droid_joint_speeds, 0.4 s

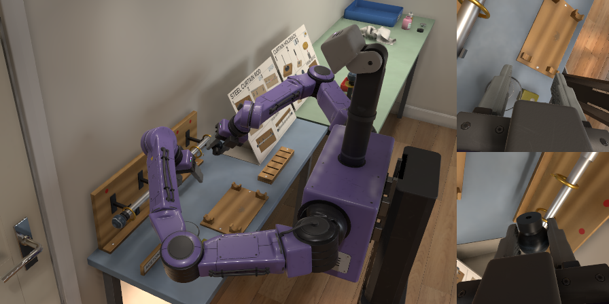R joints 107 57 81 131 -85 -103 -13, 497 -187 198, 60 -12 -79, 72 52 46, 39. L joints 81 32 112 92 -40 -104 18, 492 16 209, -17 -51 -84, -93 -19 30, 56. Torso joints 705. Base. Camera -23 1049 1073, 30 -78 -55, -92 -38 4

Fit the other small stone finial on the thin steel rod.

[-0.01, 0.33, 0.09, -0.39, 0.33, 0.20, 0.22, 0.99, 0.38, -1.12, -0.36, -0.81, -0.75, -0.20, -0.12, 0.56, -0.002, 0.000, 0.000, 0.000]
